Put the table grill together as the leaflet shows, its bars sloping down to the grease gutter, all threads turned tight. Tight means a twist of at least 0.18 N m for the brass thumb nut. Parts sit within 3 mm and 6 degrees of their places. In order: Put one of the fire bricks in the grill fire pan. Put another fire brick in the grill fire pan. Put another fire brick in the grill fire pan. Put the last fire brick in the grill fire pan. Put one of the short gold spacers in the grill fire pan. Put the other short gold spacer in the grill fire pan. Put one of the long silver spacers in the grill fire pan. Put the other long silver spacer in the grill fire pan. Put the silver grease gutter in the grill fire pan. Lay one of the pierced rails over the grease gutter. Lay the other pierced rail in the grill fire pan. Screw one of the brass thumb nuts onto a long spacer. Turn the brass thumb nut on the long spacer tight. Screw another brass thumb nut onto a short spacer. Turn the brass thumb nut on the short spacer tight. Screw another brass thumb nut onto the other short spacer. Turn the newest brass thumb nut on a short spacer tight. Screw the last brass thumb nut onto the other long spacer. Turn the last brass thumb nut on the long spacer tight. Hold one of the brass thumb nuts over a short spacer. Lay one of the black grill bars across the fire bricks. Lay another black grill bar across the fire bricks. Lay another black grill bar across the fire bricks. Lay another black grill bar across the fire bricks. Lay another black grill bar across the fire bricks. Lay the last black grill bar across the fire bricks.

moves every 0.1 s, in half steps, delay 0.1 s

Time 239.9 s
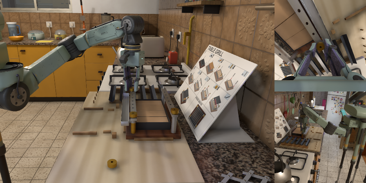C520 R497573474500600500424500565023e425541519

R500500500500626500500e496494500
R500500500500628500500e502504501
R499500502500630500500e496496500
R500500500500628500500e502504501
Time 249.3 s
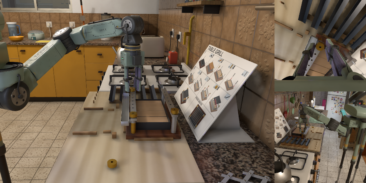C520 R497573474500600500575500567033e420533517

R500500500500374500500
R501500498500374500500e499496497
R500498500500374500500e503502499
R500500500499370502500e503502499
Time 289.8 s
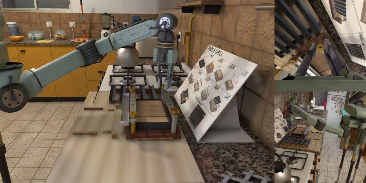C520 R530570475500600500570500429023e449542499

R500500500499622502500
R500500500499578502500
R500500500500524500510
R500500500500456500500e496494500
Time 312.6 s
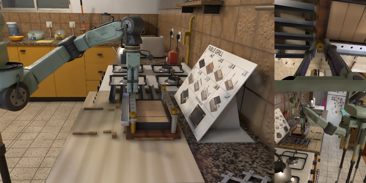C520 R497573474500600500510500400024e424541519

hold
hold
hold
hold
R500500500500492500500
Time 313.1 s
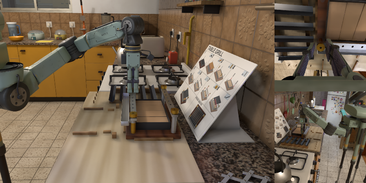C520 R498573474501600500507500400033e425542519

R500500500500452500500e490484497
R498500499498408499500e483466493
R498498499498384499500
R500498500500390500483e482462491
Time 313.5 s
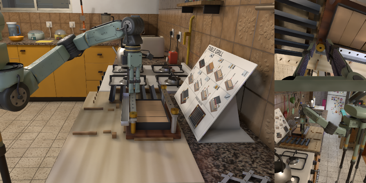C520 R497573474501600500547500412033e422537518

R500500500500426500500
R500500500500470500500
hold
hold
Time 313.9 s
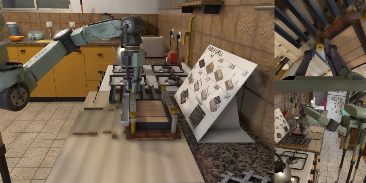C520 R497573474501600500580500440024e420533518

hold
R500500500500502500492
hold
R500500500500506500500
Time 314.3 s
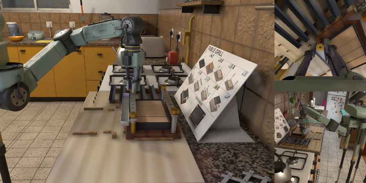C520 R497573474501600500580500440023e420533518

R501500498500530500500
R501500498500558500500e511520506
R500500500500576500500
R502500501500576500500e511524506
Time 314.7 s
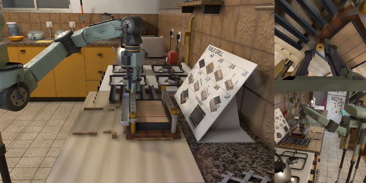C520 R497573474500600500563500422024e422537518

R504500502500558500500
R503500499501538498500
R503500499499528497500
R502500501498526499500
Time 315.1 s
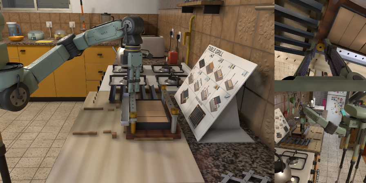C520 R497573474501600501531500405023e424540519

R502500501500526500500e502504501
R500500500500530500500
R500500500500546500500
R500500500500564500500e510520503
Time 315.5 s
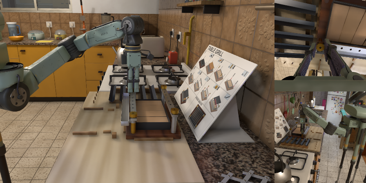C520 R497573474501600500512500401024e425542519

R502500501500576500500
R499500502500572500500e508518502
R502500501501548498500
hold
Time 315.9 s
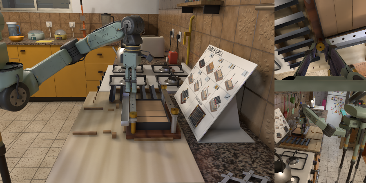C520 R497573474500600500465500406024e426545520

hold
hold
R502500501500500500510
hold
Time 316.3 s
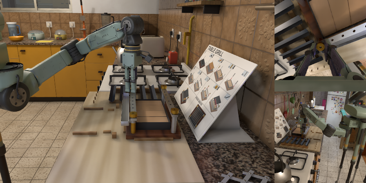C520 R497573474501600500461501408024e427545520

hold
hold
hold
hold
hold
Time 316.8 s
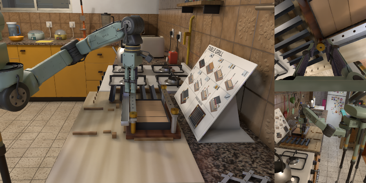C520 R498573474501600500461501408033e427545520

hold
R500490500
R499472502500496500500
R494462508498482499500
R483468520499458497500e472474506
R472482532499436497500e452472513
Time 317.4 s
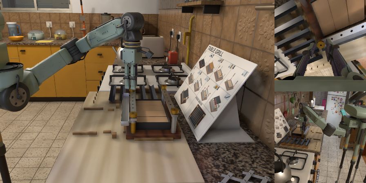C520 R497568475501600500469500405033e424542520

R467494537499424497500e443478518
R467504537499418497500e443486518
R468508540499418497500e441484517
R468512540502420496500e441484514
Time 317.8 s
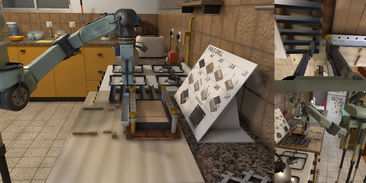C520 R490567483504600501522500402033e413538523

R466514539502420496500e443482510
R467516537501418498500e444482507
R467516537501418498500e446480503
R466518539503420499500e448480500
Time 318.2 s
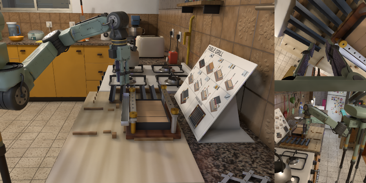C520 R484570490504600504571499430033e401534525

R466520539504418497500e449478498
R470522536503424499500
R471526534503428499500e470512509
R476530528502442501500e480522512
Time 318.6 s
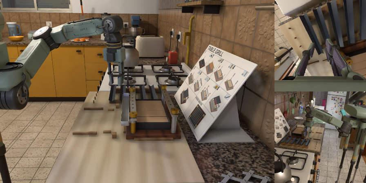C520 R477574498502600508598499478033e392533525

R484530518502460501500
R491522509502478501500
R496512503500492500500
R499504502500498500500
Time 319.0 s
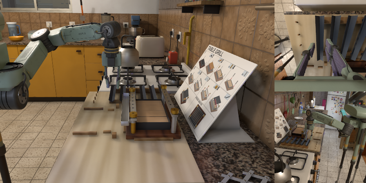C520 R474580501500600509600499504033e390535526

hold
hold
R502516501
R502534501500502500500
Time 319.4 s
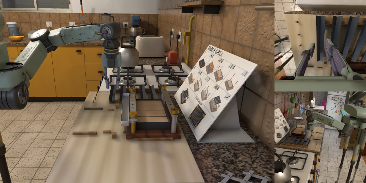C520 R474581502500600509600499504033e390535527

R502542501
R500538500500500500480
R500522500500500500500
hold
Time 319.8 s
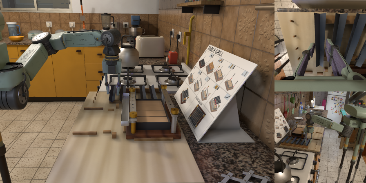C520 R474588502500600509600500504030e390539528

R500500500
hold
hold
hold
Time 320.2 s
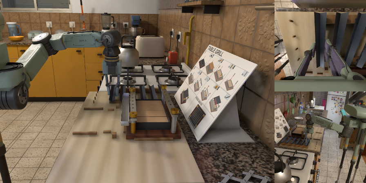C520 R474588502500600509600500503025e390539528

hold
hold
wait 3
R500496500e499492497
R500482500e498486495
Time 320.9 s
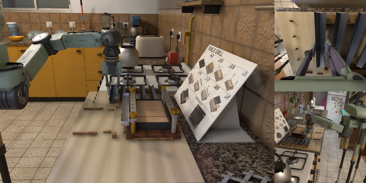C520 R474588502500600509600500503025e390539528

R500466500e499482493
R500450500e503480490
R504438497500504500500e507474488
R517428484500520500500e525474486
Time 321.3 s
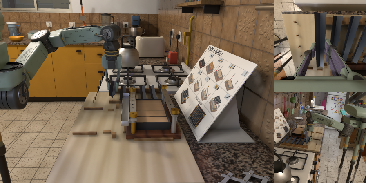C520 R474579502500600509600499502025e391535526

R533424468500538500500e545476483
R547436454500554500500e561484483
R552452448502562501500e567492484
R556466446500566500500e571500485
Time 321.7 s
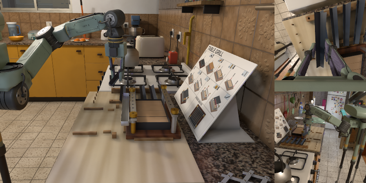C520 R483565494503600509595500469025e402531523

R557472444500568500500e573504482
R558476445500568500500e570506478
R557478444501568498500e569506476
R557480444499568497500e568506475
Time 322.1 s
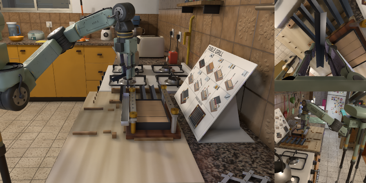C520 R494560482506600507569501428025e417532518

R559482443499570497500e568506470
R559488443500568500500e568510466
R558496442501568498500e568514466
R552518448501562498500e556522475
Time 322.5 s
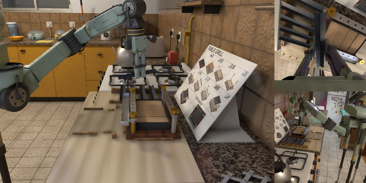C520 R506557470508600503527500404025e431534512

R542536459498552499500e542528484
R526548476498532499500
R510544489
R499526497
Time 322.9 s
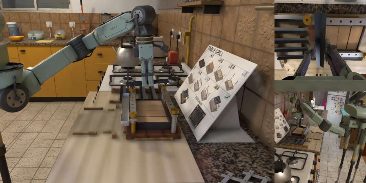C520 R512566464509600500503500400025e437540510

hold
R500500500
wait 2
R500504500
R500508500
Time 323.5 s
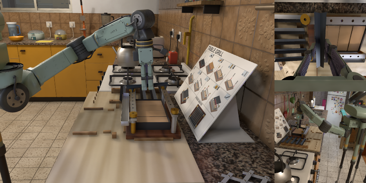C520 R512567464509600500503500400025e437541511

R499512502
R499510502
R500510500
R500510500
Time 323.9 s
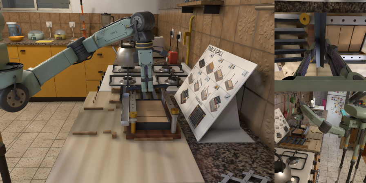C520 R512569465509600500503500400025e437542511

R500512500
R500510500
R502512501
R500510500
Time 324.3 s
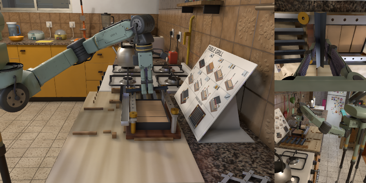C520 R512572464509600500503500400025e437543512

hold
hold
R500502500502500501510
R500502500502500501508
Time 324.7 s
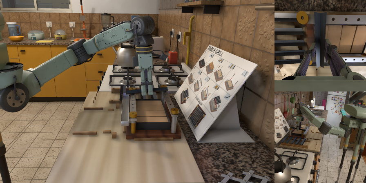C520 R512572464509600500503500400025e437544512

hold
hold
hold
hold
R500496500
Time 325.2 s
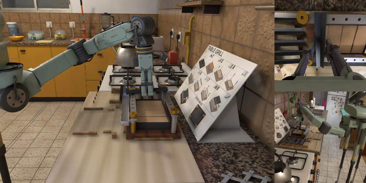C520 R512573464509600501503500400033e437544512

R500478500e498482495
R498458504500496500500e496472491
R488450519500478500500e483468498
R476458537500456500500e469472508
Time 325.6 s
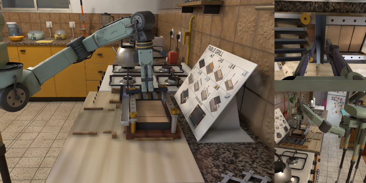C520 R511566466509600501509500400033e436539511

R465478554500438500500e452476522
R457498561500430500500e444486529
R455512564500426500500e441490530
R455518564500422500500e439492529
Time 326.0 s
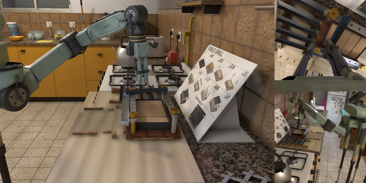C520 R503564478508600505553500415033e425535516

R455520564500422500500e441492526
R455522564499424502500e443492522
R456526563499426502500e442494519
R456530563500426500500e445496519
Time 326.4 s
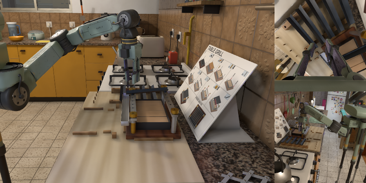C520 R494569491504600508590500456033e412534521

R459534557502430501500e449500516
R463540553501436503500e454504514
R476542537499456502500e469508511
R485538524500474500500
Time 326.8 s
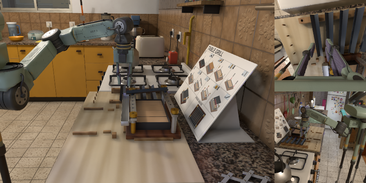C520 R487577501500600509600500498033e403535525

R494522508500490500500
R497508501500496500500
hold
hold
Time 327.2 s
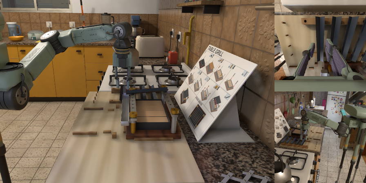C520 R486580502500600509600500503033e402536525

R500516500
R501534498500498500500
R501544498
R500538500500500500481e499514506
R500524500e496504503
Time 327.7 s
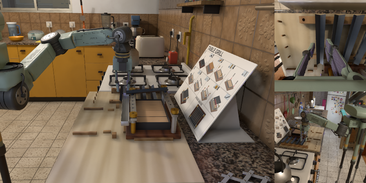C520 R486586502500600509600500504033e402539527

Re497500501
hold
hold
hold
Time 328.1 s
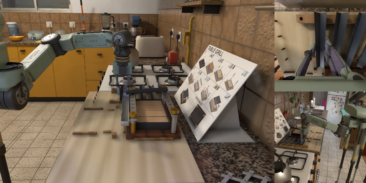C520 R486588502500600509600500503025e402539527

hold
hold
hold
hold
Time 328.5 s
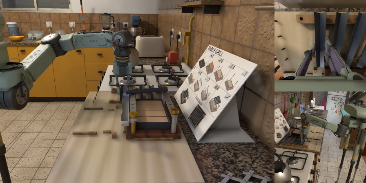C520 R486588502500600509600500503025e402539527

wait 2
R500496500
R500482500
R500468500
R498450499
R500438496500502500500e503470486
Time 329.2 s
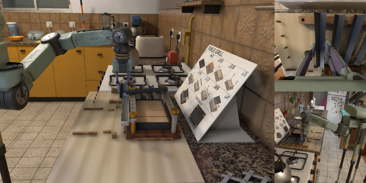C520 R486582502500600509600500503025e402537526

R506418489500510500500e511462479
R513406475500520500500e525460475
R522410458502534501500e539468473
R528428442502548501500e548476473
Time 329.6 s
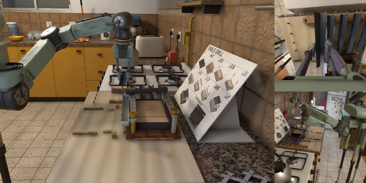C520 R488565498501600509599500490025e406530521

R534454432500558500500e553488476
R537472429500560500500e554498479
R539484426500562500500e557504478
R538490423500564500500e557508478
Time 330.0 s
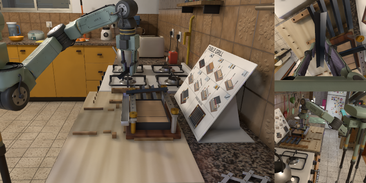C520 R495558483504600508587501450025e417529516

R538494423498564499500e558510476
R536496427498564499500e556510475
R538496423500566500500e559510470
R538496423500564500500e559510465
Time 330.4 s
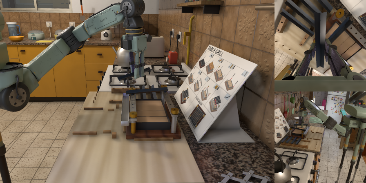C520 R503556468507600505555501416025e429531511

R537502425498562499500e556514466
R536512427498562499500e553518467
R533528434501556498500e545524474
R527542444501546498500e540528480
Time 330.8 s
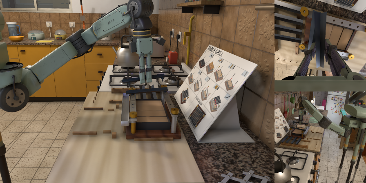C520 R510559452508600502515501401025e441534504

R516546470498526499500e520528497
R507542488498512499500
R500526500
hold
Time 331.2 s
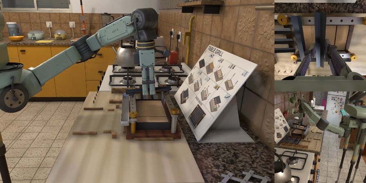C520 R512567448509600501502500400025e443539504

hold
R500500500
R500500500
hold
R500502500
R500506500
R500510500
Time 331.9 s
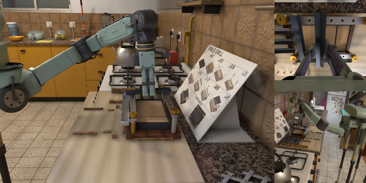C520 R512568448509600501503500400025e443539504

R500510500500498500500
R500510500
R500510500
R500510500
